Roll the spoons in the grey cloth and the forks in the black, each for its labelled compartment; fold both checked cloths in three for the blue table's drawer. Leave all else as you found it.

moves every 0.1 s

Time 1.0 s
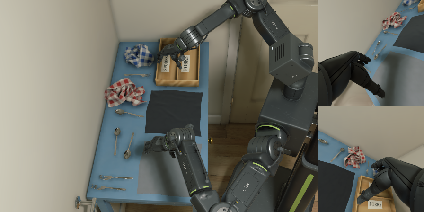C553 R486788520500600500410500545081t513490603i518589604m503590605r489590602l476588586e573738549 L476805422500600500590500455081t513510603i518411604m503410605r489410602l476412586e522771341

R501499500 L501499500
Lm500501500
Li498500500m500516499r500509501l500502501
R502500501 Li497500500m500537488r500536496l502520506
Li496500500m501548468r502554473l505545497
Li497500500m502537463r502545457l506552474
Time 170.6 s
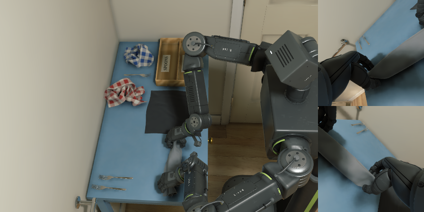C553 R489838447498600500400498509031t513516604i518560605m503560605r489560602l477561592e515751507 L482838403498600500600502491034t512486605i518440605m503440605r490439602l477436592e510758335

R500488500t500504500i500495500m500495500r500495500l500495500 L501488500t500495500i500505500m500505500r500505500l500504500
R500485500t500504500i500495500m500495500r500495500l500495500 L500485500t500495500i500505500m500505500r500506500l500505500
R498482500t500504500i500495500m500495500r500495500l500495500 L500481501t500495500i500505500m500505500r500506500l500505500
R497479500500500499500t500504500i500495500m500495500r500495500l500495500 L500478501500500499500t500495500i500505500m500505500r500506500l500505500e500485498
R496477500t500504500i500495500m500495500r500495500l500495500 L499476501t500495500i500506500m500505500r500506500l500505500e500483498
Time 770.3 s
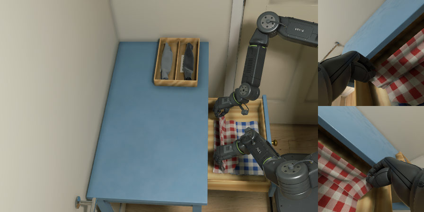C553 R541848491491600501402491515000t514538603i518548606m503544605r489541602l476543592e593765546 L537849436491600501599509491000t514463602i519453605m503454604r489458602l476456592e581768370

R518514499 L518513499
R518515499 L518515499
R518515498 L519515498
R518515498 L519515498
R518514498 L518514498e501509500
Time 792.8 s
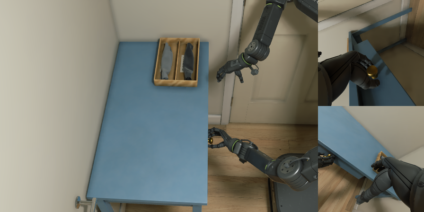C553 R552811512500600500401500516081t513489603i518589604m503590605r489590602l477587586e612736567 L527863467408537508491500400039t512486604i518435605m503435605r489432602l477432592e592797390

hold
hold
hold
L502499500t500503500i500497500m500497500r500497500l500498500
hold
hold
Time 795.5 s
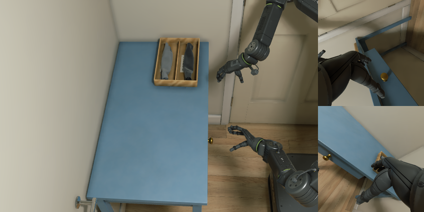C553 R552811512500600500401500516081t513489603i518589604m503590605r489590602l477587586e612736567 L552855461408538508491500400081t513510603i518414605m503412605r490410602l476413586e596794374

L520483490
hold
L504496498
hold
hold
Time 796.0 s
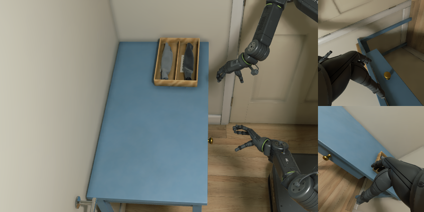C553 R552811512500600500401500516081t513489603i518589604m503590605r489590602l477587586e612736567 L555851460408538508491500400081t513510603i518414605m503411605r490409602l477413586e597793370

hold
hold
hold
hold
hold
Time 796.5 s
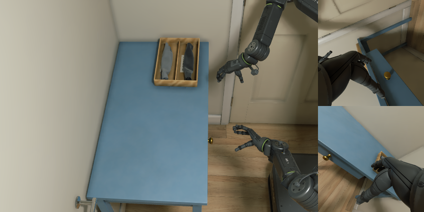C553 R552811512500600500401500516081t513489603i518589604m503590605r489590602l477587586e612736567 L555851460408538508491500400081t513510603i518414605m503411605r490409602l477413586e597793370

done
